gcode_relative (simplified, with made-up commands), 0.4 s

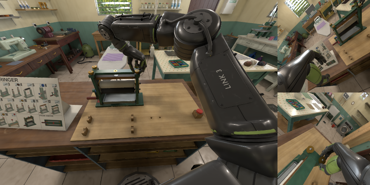R 540 -159 277, -1 0 -100, -12 -99 0, 19, tips 15 31 124, 24 66 125, 6 64 125, -10 42 56, -22 42 51. L 353 332 339, 0 0 -100, -97 26 0, 40, tips 14 -20 124, 24 -74 126, 7 -75 125, -10 -40 66, -22 -40 59. Base. Head -18 42. Camera 102 -24 528, 70 -24 -67, -32 -95 0

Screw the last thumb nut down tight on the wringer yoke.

T1 G91 G1 X0.6 Y-1.3 Z1.3 A-0.1 B-0.3 C0.5 S4.5
T1 M100 (thumb) -1.6 -6.8 1.2
T1 M100 (index) 0.0 4.7 0.7
T1 M100 (middle) 0.0 3.7 1.4
T1 M100 (ring) -0.8 1.0 -1.0
T2 G91 G1 X-0.4 Y-0.6 Z0.3 A0.0 B0.0 C0.0 S39.9
